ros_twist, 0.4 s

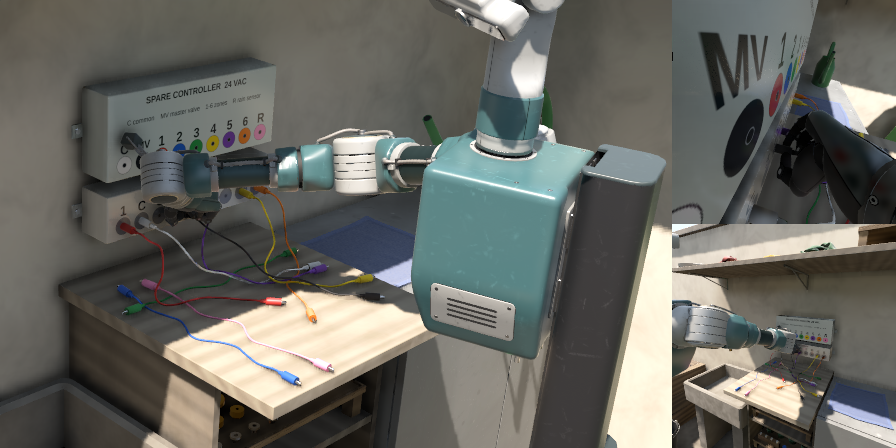R 685 -326 100, 41 -33 -85, -32 -93 20, 0, tips 14 37 105, 18 59 107, 6 46 63, -10 43 56, -22 42 51. Base. Camera -255 1251 864, 35 -86 -38, -91 -41 9

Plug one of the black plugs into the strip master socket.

twist: {linear: {x: -0.005, y: 0.000, z: -0.004}, angular: {x: 0.00, y: 0.00, z: 0.00}}
gripper: {position: 0.005}
thumb: {thumb_x: -0.007, thumb_y: -0.031, thumb_z: 0.015}
index: {index_x: -0.006, index_y: 0.033, index_z: 0.013}
middle: {middle_x: 0.000, middle_y: 0.000, middle_z: 0.000}
ring: {ring_x: 0.000, ring_y: 0.000, ring_z: 0.000}
little: {little_x: 0.000, little_y: 0.000, little_z: 0.000}
cmd_vel: {linear: {x: 0.002, y: 0.000}, angular: {z: 0.003}}
